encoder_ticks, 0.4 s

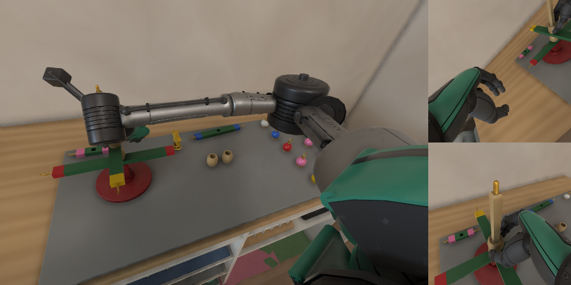R joints 89 44 -86 117 35 -96 143, 562 -135 181, 48 27 -84, 47 -88 -1, 33, tips 16 21 125, 24 69 126, 7 69 125, -10 42 57, -22 42 51. L joints 93 62 -62 109 86 -76 14, 525 200 308, 0 -1 -100, -85 52 -1, 26, tips 15 -27 124, 24 -67 125, 6 -68 125, -10 -40 66, -22 -39 60. Torso joints 220. Base. Head -40 34. Camera 135 -57 518, 54 -53 -65, -64 -77 10
3065,2551,1064,3376,2452,954,3677,33,16,21,125,24,69,126,7,69,125,-10,42,57,-22,42,51,3105,2757,1344,3284,3023,1180,2211,26,15,-27,124,24,-67,125,6,-68,125,-10,-40,66,-22,-39,60,220,0,0,2048,1593,2439

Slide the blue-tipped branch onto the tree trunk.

3080,2664,1089,3440,2491,987,3578,44,15,18,125,24,76,125,6,76,125,-10,40,62,-21,39,56,3105,2756,1343,3284,3021,1180,2212,26,16,-26,125,24,-67,126,6,-68,125,-10,-40,65,-21,-39,60,221,0,0,2048,1593,2438
